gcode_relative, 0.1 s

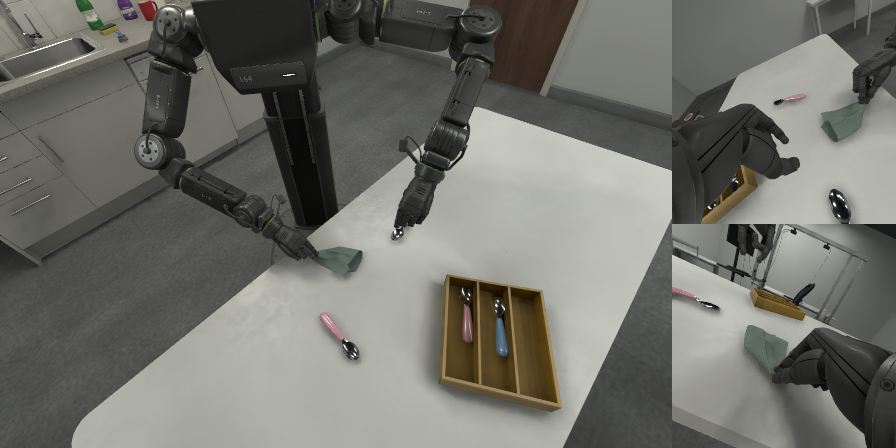R 460 86 19, -2 48 -88, 71 62 33, 0, tips 12 34 106, 14 45 106, 5 38 53, -8 36 47, -18 35 42. L 470 312 148, -11 -22 -97, -91 42 1, 12, tips 13 -22 104, 13 -57 105, 6 -36 62, -8 -34 56, -17 -33 50. Camera 951 217 714, -64 -8 -76, 0 100 -10

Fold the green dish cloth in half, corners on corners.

T1 G91 G1 X-1.0 Y-4.3 Z0.3
T2 G91 G1 X1.4 Y-7.7 Z-5.9 A-0.5 B0.1 C0.5 S4.7
T2 M100 (thumb) 0.0 -6.0 -1.0
T2 M100 (index) 1.0 6.0 -1.0
T2 M100 (middle) 0.8 0.7 -1.1
T2 M100 (ring) 0.0 0.0 -1.0
